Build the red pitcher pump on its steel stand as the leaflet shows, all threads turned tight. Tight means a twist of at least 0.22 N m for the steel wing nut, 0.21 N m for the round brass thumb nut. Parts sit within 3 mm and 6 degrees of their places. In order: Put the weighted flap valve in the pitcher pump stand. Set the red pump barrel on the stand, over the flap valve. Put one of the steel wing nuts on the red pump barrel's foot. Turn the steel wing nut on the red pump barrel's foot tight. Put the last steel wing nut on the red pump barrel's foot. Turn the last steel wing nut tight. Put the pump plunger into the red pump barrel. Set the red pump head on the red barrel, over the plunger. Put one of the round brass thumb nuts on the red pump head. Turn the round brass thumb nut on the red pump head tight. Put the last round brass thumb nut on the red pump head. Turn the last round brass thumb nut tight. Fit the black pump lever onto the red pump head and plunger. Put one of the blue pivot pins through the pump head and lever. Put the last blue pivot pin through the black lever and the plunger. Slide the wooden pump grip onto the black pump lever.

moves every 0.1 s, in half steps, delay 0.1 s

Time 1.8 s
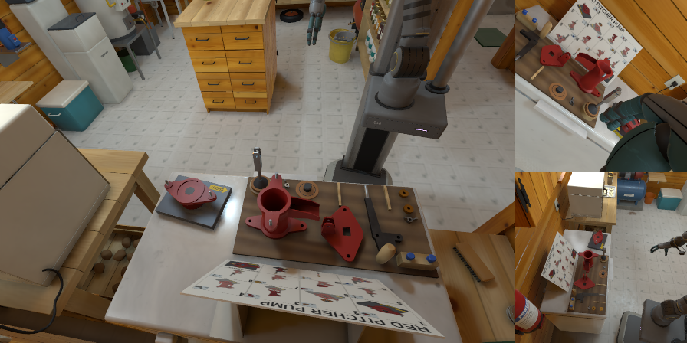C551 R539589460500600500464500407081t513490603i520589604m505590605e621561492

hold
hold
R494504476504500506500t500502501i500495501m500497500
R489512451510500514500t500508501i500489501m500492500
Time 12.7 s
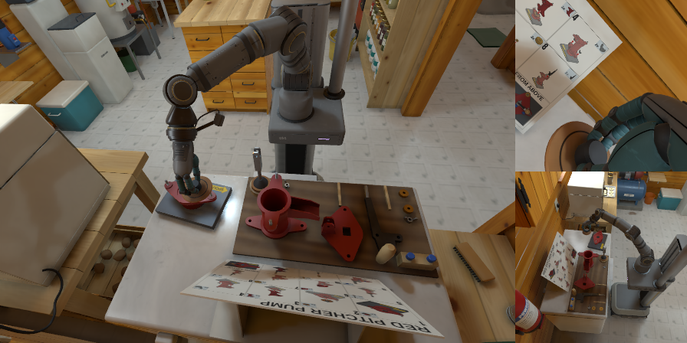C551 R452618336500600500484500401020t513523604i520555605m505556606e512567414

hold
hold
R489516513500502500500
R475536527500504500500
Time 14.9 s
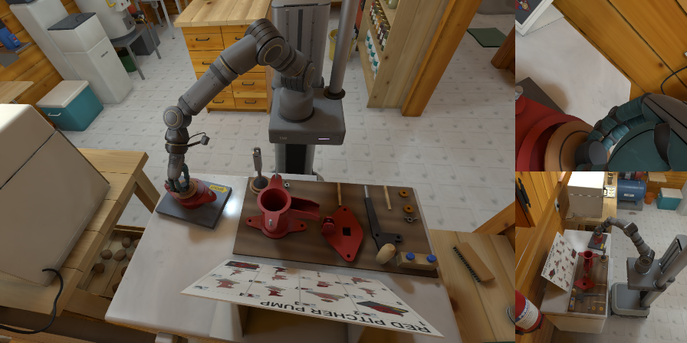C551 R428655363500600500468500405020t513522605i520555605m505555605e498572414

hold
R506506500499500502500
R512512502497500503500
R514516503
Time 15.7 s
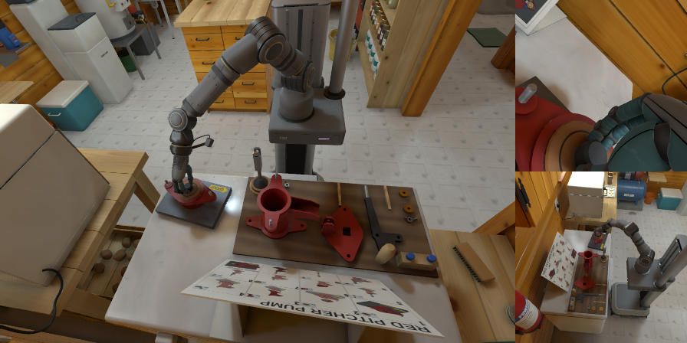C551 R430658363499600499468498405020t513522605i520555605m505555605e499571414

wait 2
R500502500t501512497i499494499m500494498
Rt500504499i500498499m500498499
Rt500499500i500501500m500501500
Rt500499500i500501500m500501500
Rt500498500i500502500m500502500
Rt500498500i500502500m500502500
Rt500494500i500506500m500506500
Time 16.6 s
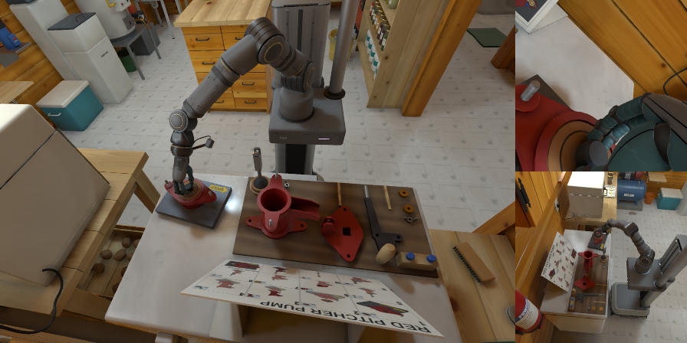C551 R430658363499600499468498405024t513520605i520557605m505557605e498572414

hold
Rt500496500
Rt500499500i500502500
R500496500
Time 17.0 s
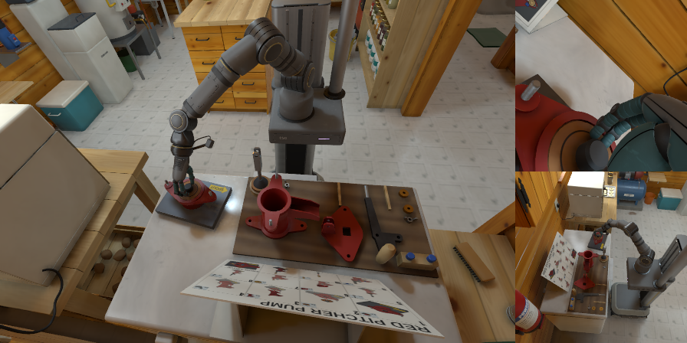C551 R430659363499600499468498405035t512515605i520562605m505563605e498572414

R500482500
R501464498500502500500
R508452495501504496500
R519448488504510489500
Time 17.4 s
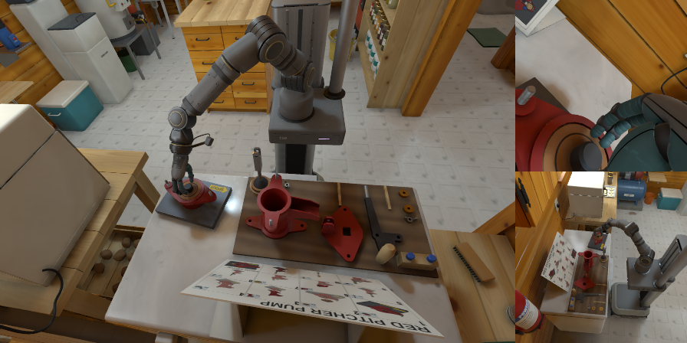C551 R430655363499600499468498405036t512515605i520563605m505563605e499571415

R548448475510522474500
R577448461516536459500
R605450448525552450500
R624454442532566448500e575506464
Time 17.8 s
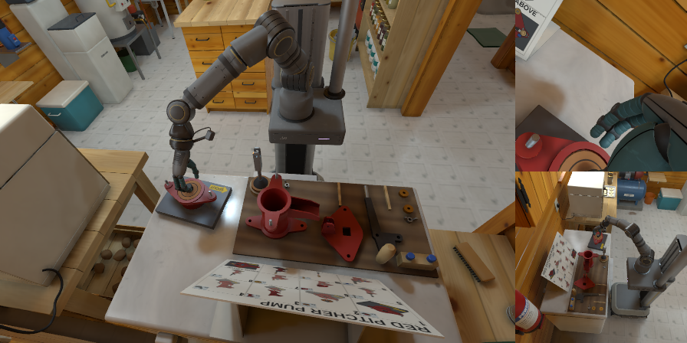C551 R439647359515599503456510411036t512515605i520563605m505563605e504568414

R634458439538578455500e588510460
R640464440541588466500e596516461
R641468444539596483500e606520467
R639476448535602498500
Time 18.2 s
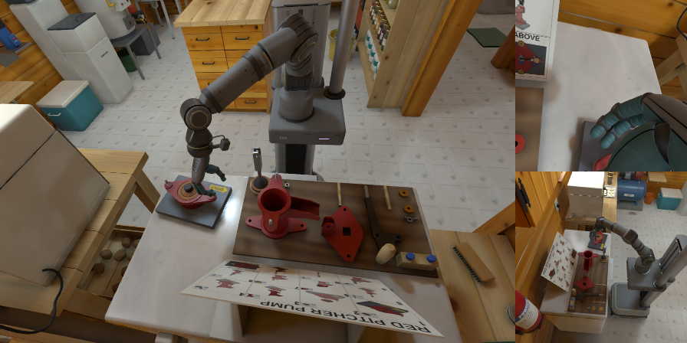C551 R462640349542590511429540442036t512515605i520563605m505563605e518569409

R634482452527600512500
R623488457518594522500
R598492466510574525500
R571496477505554521500
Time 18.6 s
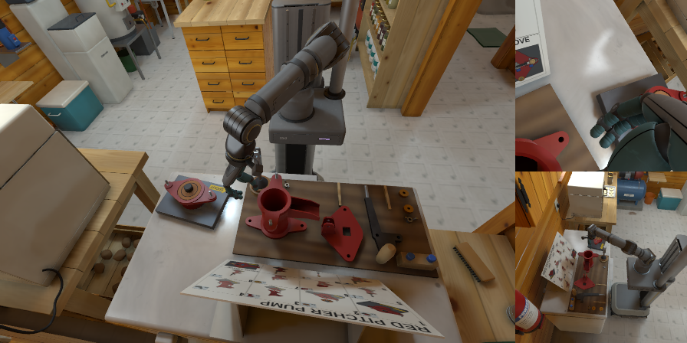C551 R484637341540592501408540495036t512515605i520563605m505563605e537574405

R539498487501532513500
hold
hold
R500500500
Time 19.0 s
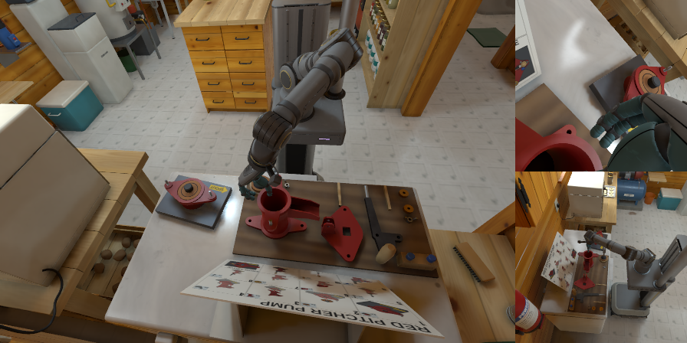C551 R491637339532595495406532513036t512515605i520563605m505563605e546578404

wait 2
R496516500501500498500t500503500m501499500
R496534500t501509499i499497500m500497499
R496550500t500503500i500499501m500499500
R496556500t500499500
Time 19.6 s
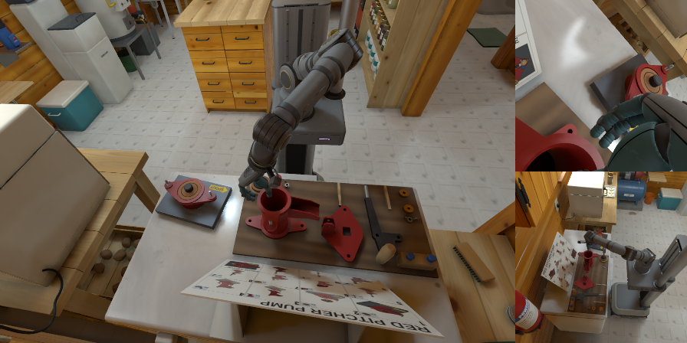C551 R490639339532594495406533513032t513518605i520563605m505562605e545579404

R496552500
R498548499
R500538500502502501500e507520488
R498530499
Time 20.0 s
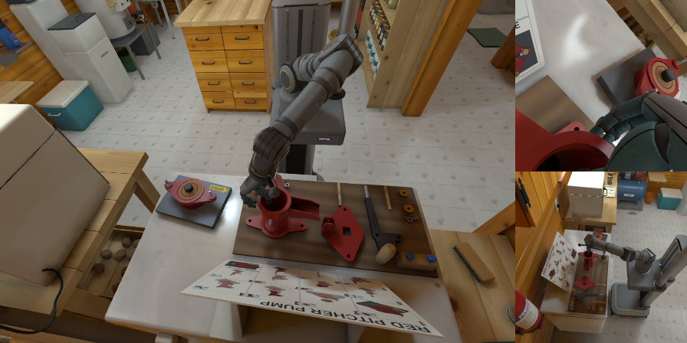C551 R490648339533594496407533513032t513517605i520562606m505562605e546581402

hold
R497508501
hold
hold
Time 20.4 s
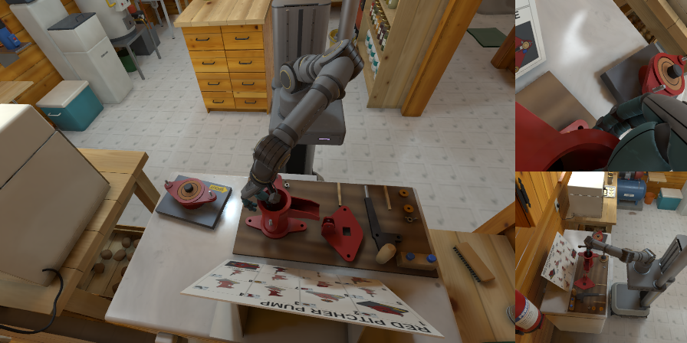C551 R490652339532595496406533514032t513517605i520562606m505562605e547583401

R500500500
hold
Rt500505500i500493499m500495500
hold
Rt500505500i500493500m500495500
Rt500505500i500495500m500495500
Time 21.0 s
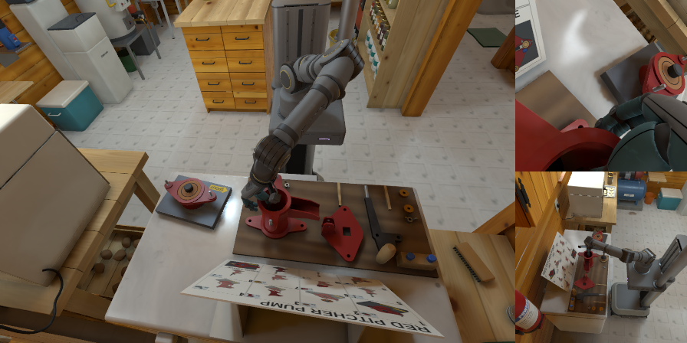C551 R490652339532595496406533514025t513520605i520557605m505559605e547583401

Rt500504500i500495500m500495500
Rt500504500i500494500m500495500
Rt500504500i500495500m500495500
Rt500505500i500495500m500495500
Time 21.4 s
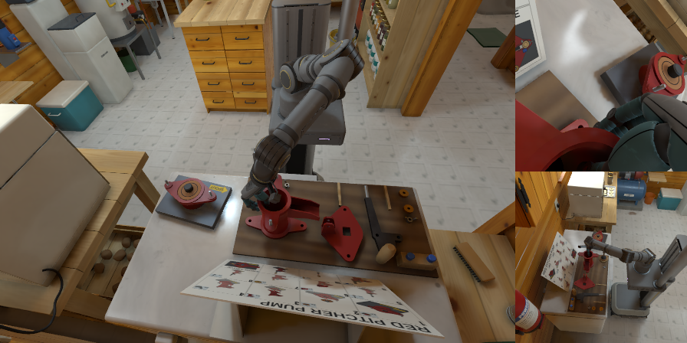C551 R490652339532595496406533514014t513525605i520551605m505553605e547583401

Rt500505500i500494500m500495500
Rt500505500i500494500m500495500
Rt500505500i499499500m500495500
Rt500505500i499500499m500495500
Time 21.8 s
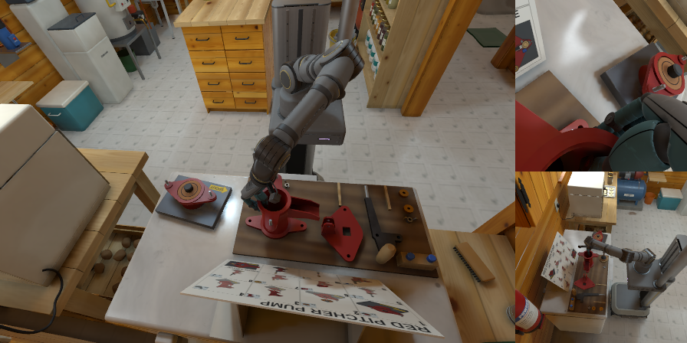C551 R490652339532595496406532514003t513530605i521546606m505547605e547583401

Rt500508497i498493498m500497498
Rt503524489i496484494m499489493
R498494499t504530483i495480491m499485490
R498480499
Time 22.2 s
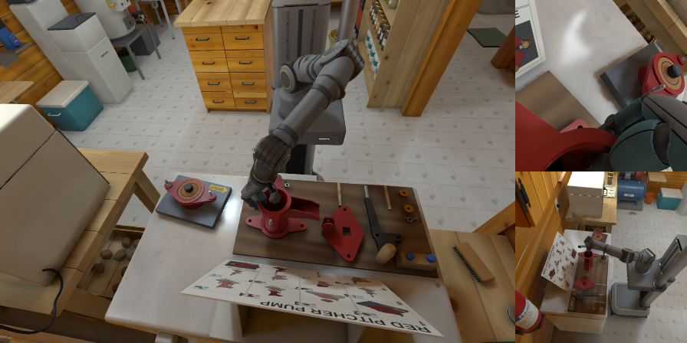C551 R490652339532595496406532514000t513533604i519545606m505545605e547583401

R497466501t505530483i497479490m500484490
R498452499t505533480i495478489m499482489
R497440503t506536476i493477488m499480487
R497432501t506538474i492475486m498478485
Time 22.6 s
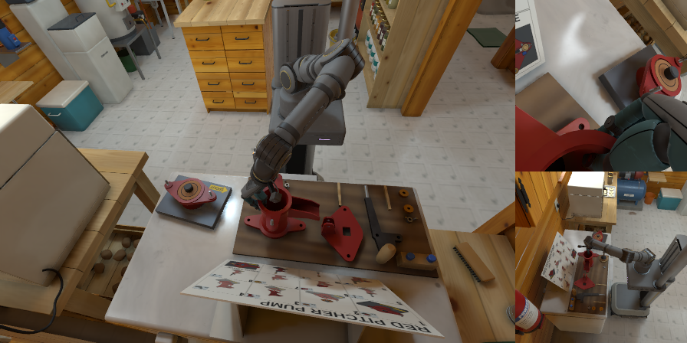C551 R490649339531595497406531514000t513534604i520545606m505546606e547583402

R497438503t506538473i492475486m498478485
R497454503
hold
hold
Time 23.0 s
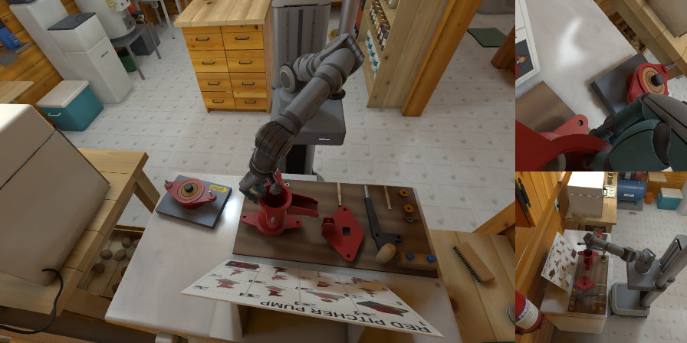C551 R490641338530595497406530514000t513534604i521545606m505547606e546580403

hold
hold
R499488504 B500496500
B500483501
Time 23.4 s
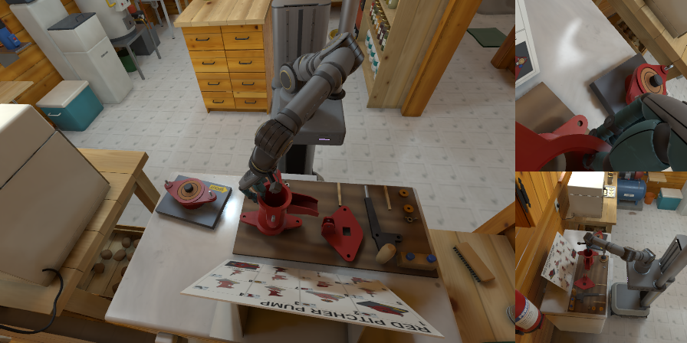C551 R490641338530595496406530514000t513534604i521545606m505547606e546580403

B500467501
R488488504498500493500 B501456501
R487478506 B501455501
R497478501498500493500 B501464502
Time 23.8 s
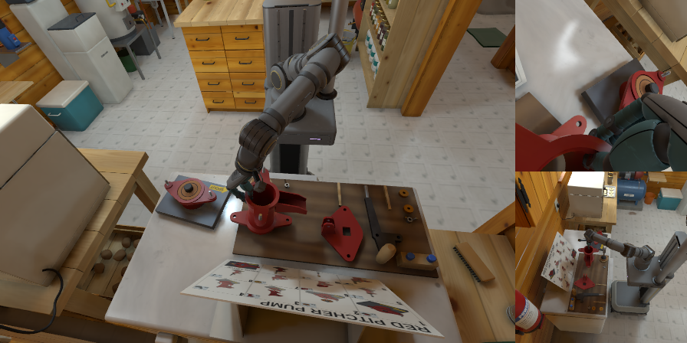C551 R479641340530595496406531514000t513534604i521544606m505547606e535580405

B500480501
hold
R507488503
hold
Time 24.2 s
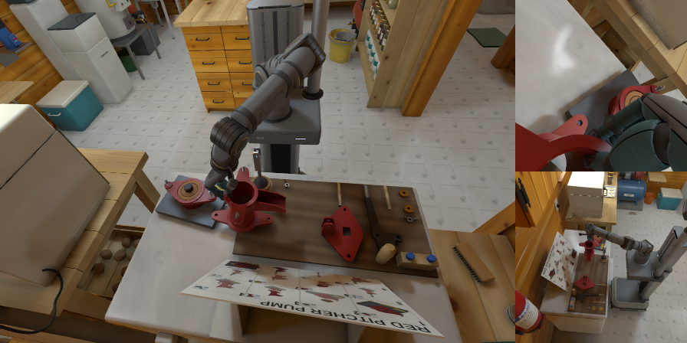C551 R468639341531595496406531513000t513535604i521545606m505548606e524579406

hold
hold
R496488505498500493500
R499488504
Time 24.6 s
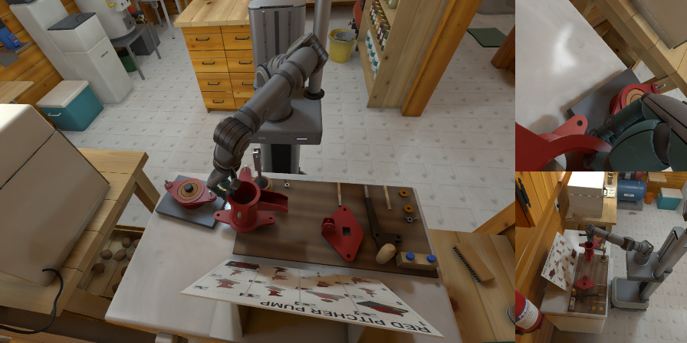C551 R469639341531595496406531513000t513535604i521545606m505547606e525579406

R499488504499500491500
hold
hold
hold
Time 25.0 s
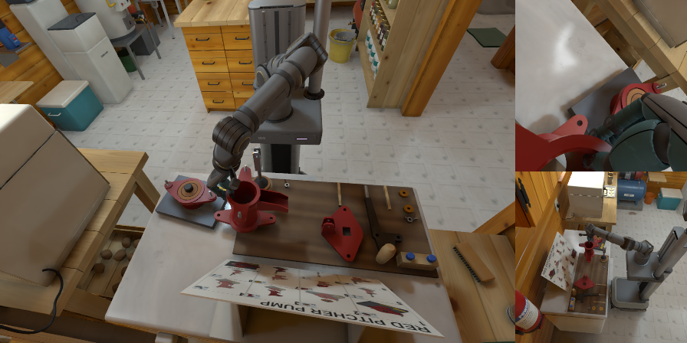C551 R469639341532595496406532513000t513535604i521545606m505547606e524579406

R487478500
R475470493498502493500
R456456486498504493500
R443446481498506493500
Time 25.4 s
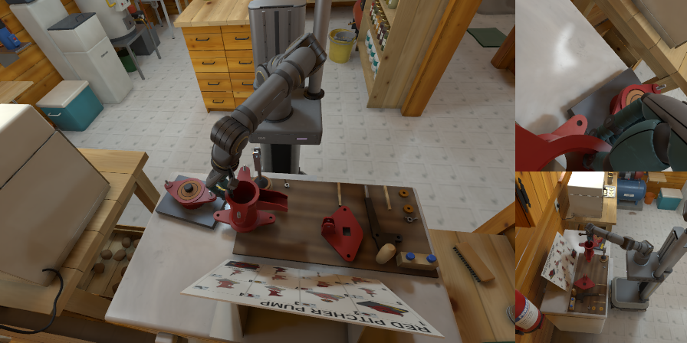C551 R468638340532594496406533513000t513535604i521545606m505547606e523579405

R427432483498508493500
R416420490499508491500
R409412502497508490500
R406410516497508490500
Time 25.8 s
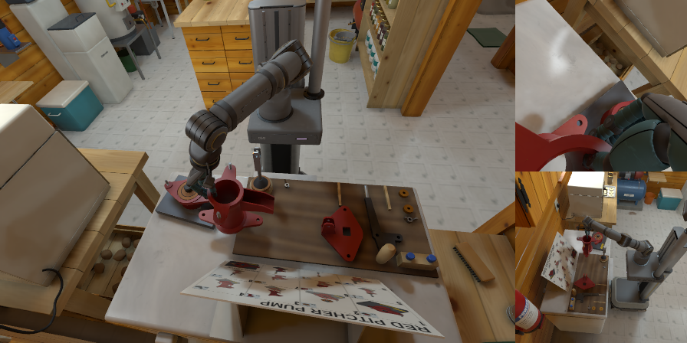C551 R458630336533594495407534517000t513535604i521545606m505547606e513581401

R407418531497510490500
R409430543497510490500
R415446556497508490500
R418460563497508490500
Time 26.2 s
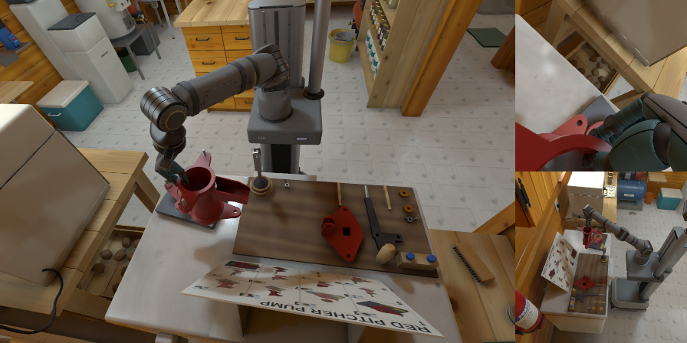C551 R442618339535593492409536522000t513535604i521545606m505547606e498581400

R424476578497508490500
R428488588497508490500e492480521
R438494592497508492500e501478520
R447494585498506493500e501480520
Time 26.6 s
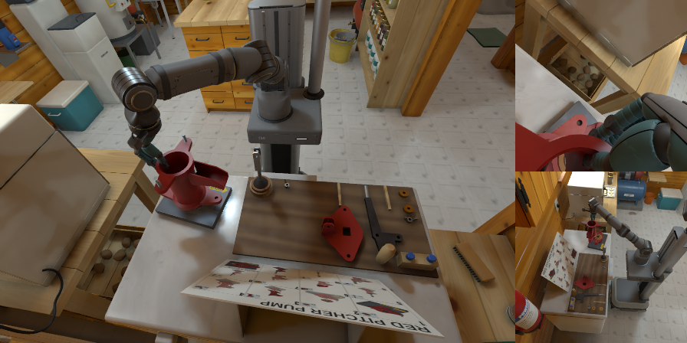C551 R429614350537592490411539526000t513535604i521545606m505548606e492578403

R461498571498506493500e496484522
R470502557e495488519
R482508542e501492515
R489510530e502496511
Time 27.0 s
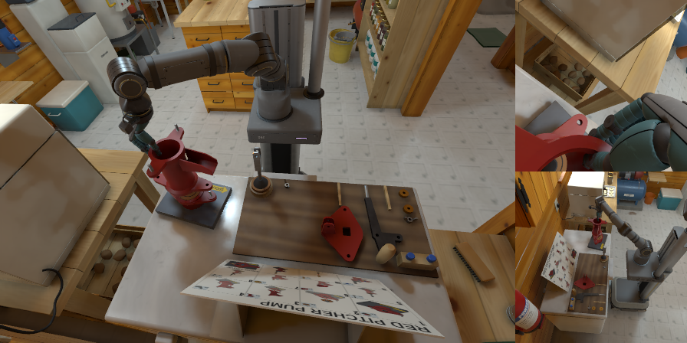C551 R421616363537592488413539528000t513535604i521545606m505548606e493575405

R496506518e501498509
Re500498504
hold
hold
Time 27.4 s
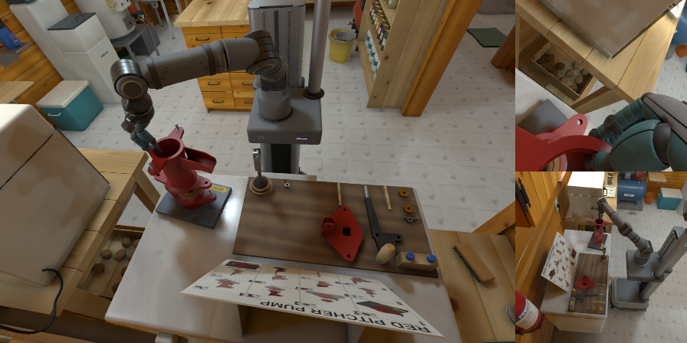C551 R420619366537592488413539529000t513535604i521545606m505548606e494575406

hold
hold
R500474504
R500460504
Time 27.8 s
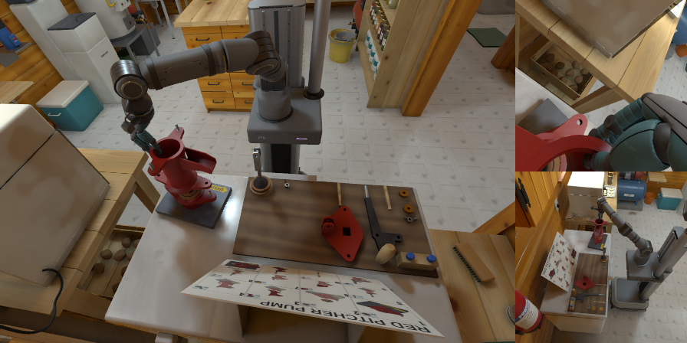C551 R420619366537592488413539529000t513535604i521545606m505548606e494575406

R500446504
R500442504
R504444501
R512452496498500493500
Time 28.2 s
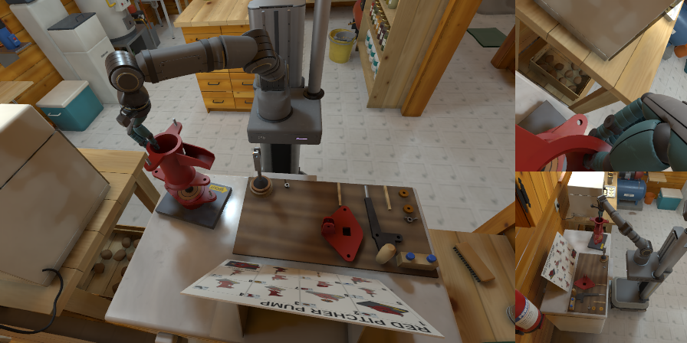C551 R420613366537592488413539529000t513535604i521545606m505548606e492574407

R525462486
R540474474
R556484459498498495500
R570492451498496495500
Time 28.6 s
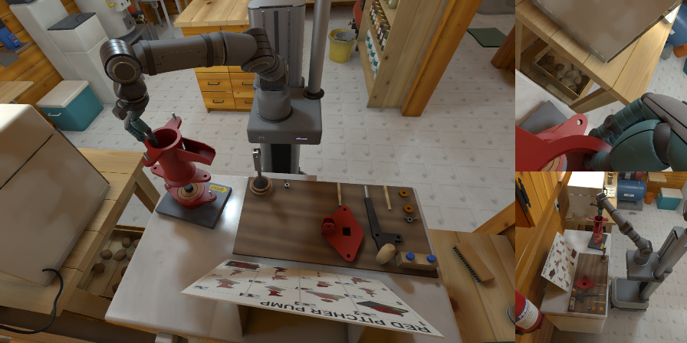C551 R423608363538592488413540529000t513535604i521545606m505548606e492574407

R580502447
R584508448498496493500
R587514451
R587516456498496493500
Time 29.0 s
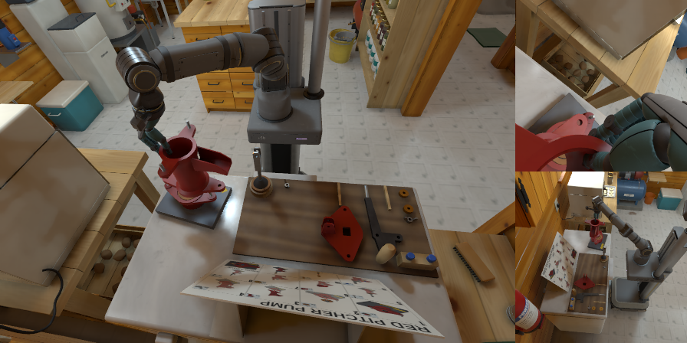C551 R435609354538592489412539527000t513535604i521545606m505548606e499574406

R588520460
R588522465498496495500e557506502
R589526469498496495500e559508503
R590528472e557508507
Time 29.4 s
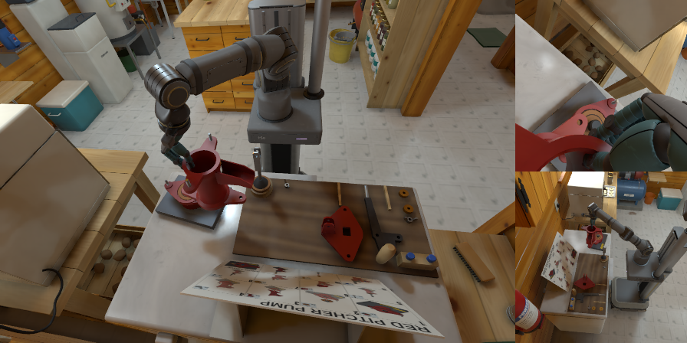C551 R450614347538592489412540525000t513535604i521545606m505548606e507574406

R588532477498496493500e551504513
R586534481e546504513
R587536486e547502516
R585540489500498494500e547504518
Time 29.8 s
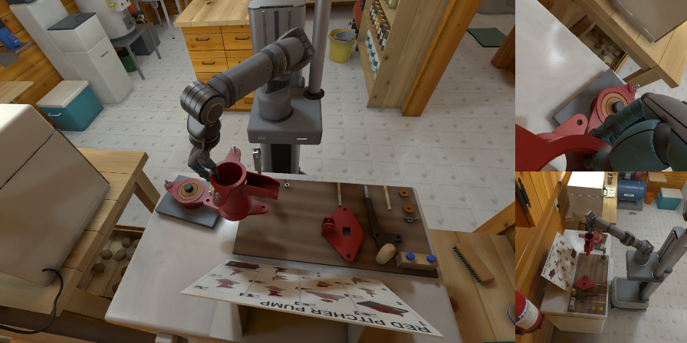C551 R465621342538592490411540523000t513535604i521545606m505548606e518576406

R584542493500496496500e547504518
R581544496e542502518
R575542499e538502519
R568538500498498493500e532502516
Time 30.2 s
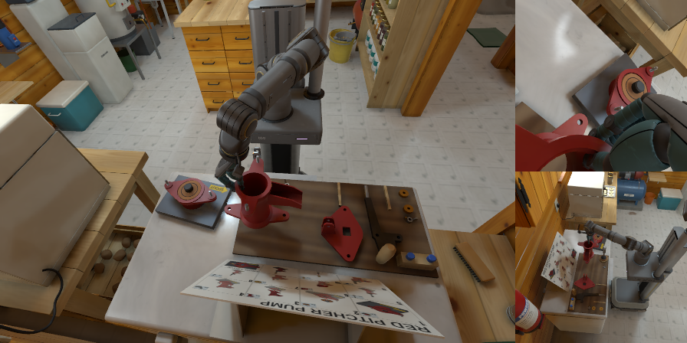C551 R479630340538592491411539522000t513535604i521545606m505548606e527577408

R552530503e523502513
R537518503498498493500e515500510
R518504503e504498506
Re499496504
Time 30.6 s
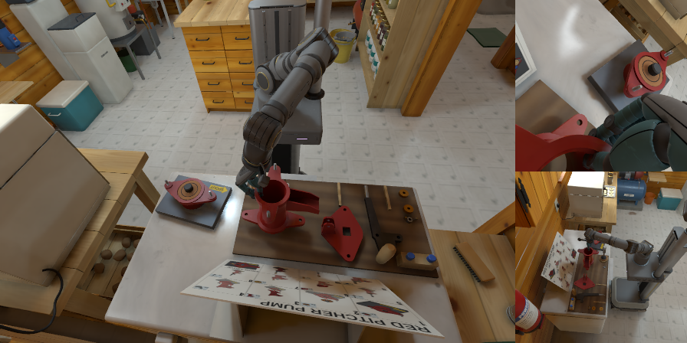C551 R490638339538592491410539521000t513535604i521545606m505548606e532579411

R499490504e493494502
Re493494502
Re492492503
Re493492502
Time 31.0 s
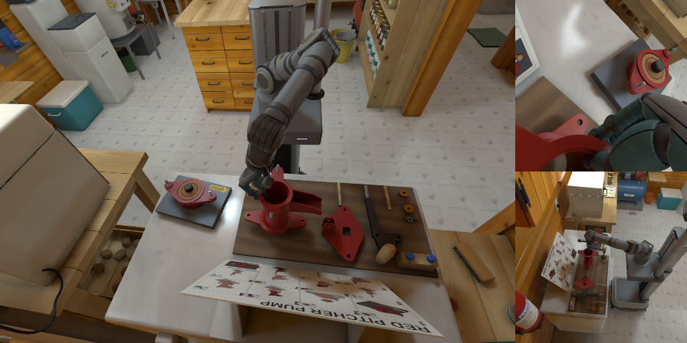C551 R491639339538592491410539521000t513535604i521545606m505548606e533579411

Re491492501
Re491492501
R497492503e491494501
R497502503e494496500
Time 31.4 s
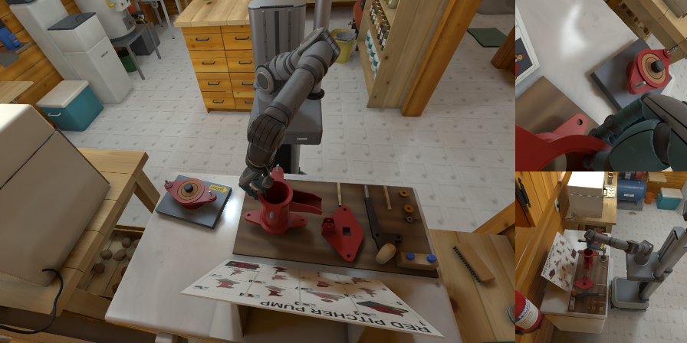C551 R491639339538592491410539521000t513535604i521545606m505548606e533579411

R497510503500500494500e494500498
R497516503e495502496
R495518502e495502496
R495518502e497502497
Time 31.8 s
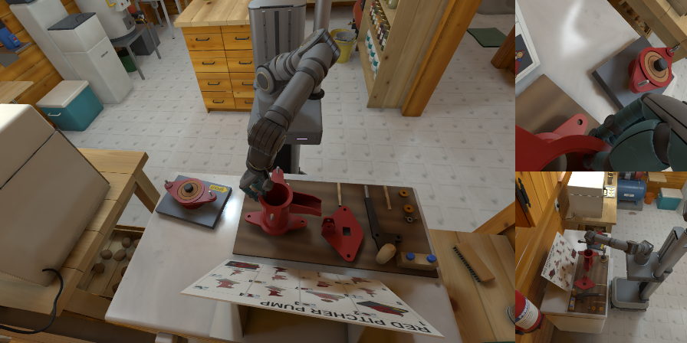C551 R491642339538592492410539521000t513535604i521545606m505548606e533580410

R495516502e495502496
R491514501e493502495
R491508501e491500495
Re492496499
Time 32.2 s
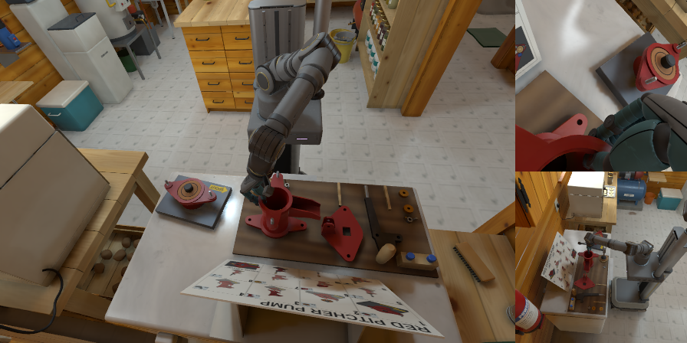C551 R491646339538592492410539521000t513535604i521545606m505548606e534581409

Re494496500
R497492503500500496500e495494502
Re495494502
Re495494502
Re495494502
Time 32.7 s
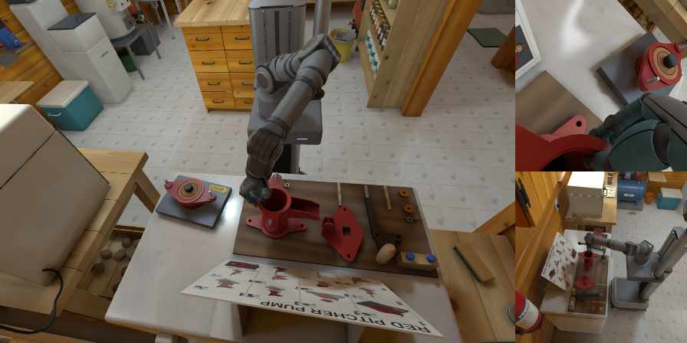C551 R490647339539592492411539521000t513535604i521545606m505547606e533582408

Re495494502
R499502502500500500500t504530482i494481491m499482490e495494502
Rt501511496i498494498m500494497
R499502502500500500500t500499500i500501500m500501500
Rt500499500i501501500m500502500
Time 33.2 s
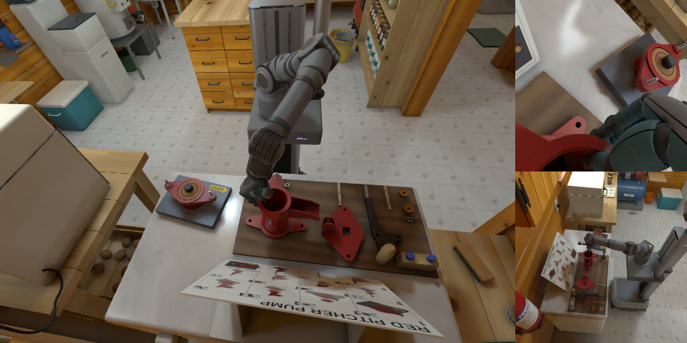C551 R490647339537592492410538521000t513534604i521545606m505547606e533581409

Rt500499500i500502500m500503501
Rt500499499i500502499m500503500
Rt500495500i500507499m500506500
Rt500488500i500515499m500510499
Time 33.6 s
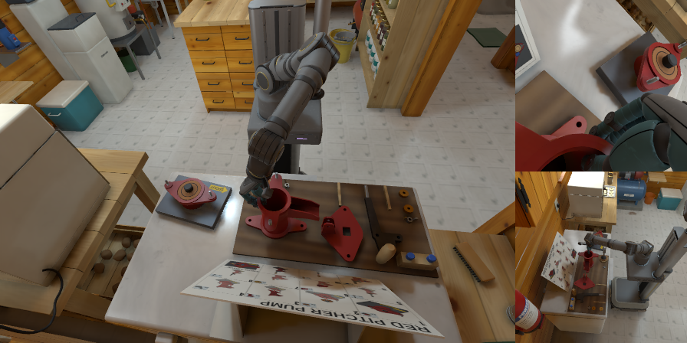C551 R490648339538592492410539521005t513532604i521548606m505550606e533581409

Rt500486500i499515499m500512499
Ri499509500m500508500
Rt500494500i499503500
hold
